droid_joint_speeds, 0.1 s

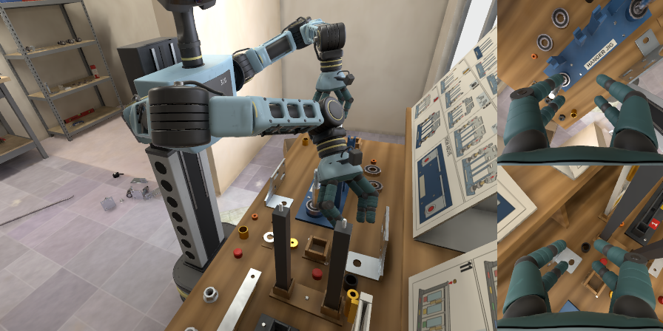R joints 113 32 -118 100 -112 91 26, 569 -231 146, 44 -52 -73, -76 -65 1, 38, tips 19 -27 131, 19 27 131, -19 26 131, -19 -27 131. L joints 118 48 -101 112 -72 84 -69, 442 139 203, 11 -11 -99, -68 -74 0, 45, tips 19 30 131, 19 -31 131, -19 -31 131, -19 31 131. Torso joints 618. Base. Camera 591 -644 543, -43 72 -55, 88 46 -10

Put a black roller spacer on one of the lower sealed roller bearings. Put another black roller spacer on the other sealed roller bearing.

[-0.22, 0.18, -0.21, -0.17, -0.28, -0.37, -0.08, 0.66, 0.000, 0.000, 0.000, 0.000, 0.000, 0.000, 0.000, 0.000, 0.000, 0.000, 0.000, 0.000, -0.53, -0.47, 0.14, -0.64, -0.13, -0.82, -1.04, 0.65, 0.000, 0.043, 0.010, 0.000, -0.073, 0.020, 0.000, -0.073, 0.010, 0.000, 0.063, 0.010, 0.008, 0.000, 0.000, 0.00]
